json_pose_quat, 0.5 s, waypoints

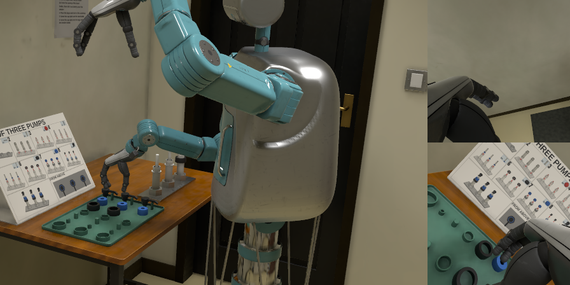R 430 -314 100, 0 0 -100, 87 -49 0, 48, tips 15 15 125, 22 78 126, 4 78 125. L 433 224 605, 0 0 -100, -100 0 0, 96, tips 15 12 123, 21 -106 124, 4 -106 125. Base. Camera 357 1535 761, -13 -96 -26, -99 11 7
{"right": {"position": [0.430, -0.314, 0.100], "rotation": [0.001, 0.863, 0.505, -0.001], "gripper": 0.048, "thumb": [0.015, 0.015, 0.125], "index": [0.022, 0.078, 0.126], "middle": [0.004, 0.078, 0.125]}, "left": {"position": [0.433, 0.224, 0.605], "rotation": [0.001, 0.707, -0.707, -0.001], "gripper": 0.096, "thumb": [0.015, 0.012, 0.123], "index": [0.021, -0.106, 0.124], "middle": [0.004, -0.106, 0.125]}, "base": [0.000, 0.000, 0.000]}

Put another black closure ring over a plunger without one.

{"right": {"position": [0.433, -0.309, 0.023], "rotation": [0.001, 0.865, 0.501, 0.001], "gripper": 0.049}}
